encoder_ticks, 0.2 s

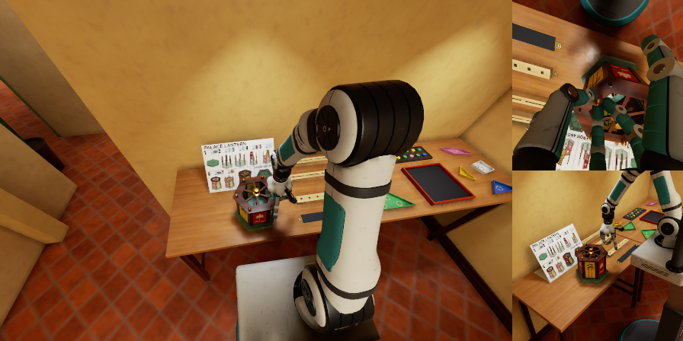R joints -4 18 130 -1 32 -51, 457 23 1091, 1 -1 -100, 57 82 0, 10, tips 0 -13 145, 89 -29 145, 8 11 146, -7 11 146, -90 -29 145. Torso joints 873. Base. Camera 18 177 1816, 64 -8 -76, -13 -99 0
2008,2254,3524,2036,2409,1471,10,0,-13,145,89,-29,145,8,11,146,-7,11,146,-90,-29,145,873,0,0,2048

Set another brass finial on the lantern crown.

1969,2285,3518,2045,2385,1502,0,0,9,131,89,-29,145,-5,-6,133,6,-7,133,-90,-29,145,873,0,0,2048
